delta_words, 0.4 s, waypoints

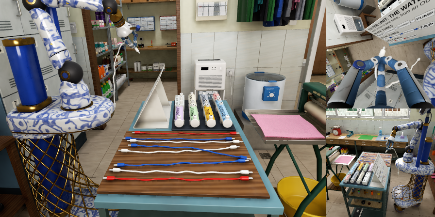R -171 125 1286, 31 78 55, -73 56 -38, 0, tips 0 -8 148, 5 3 147, -8 6 148. Base. Camera 1345, -1 37 93, 100 4 0

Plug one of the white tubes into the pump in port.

R right 0 tipaway 0t500508496i492495495m511492494 B500505500
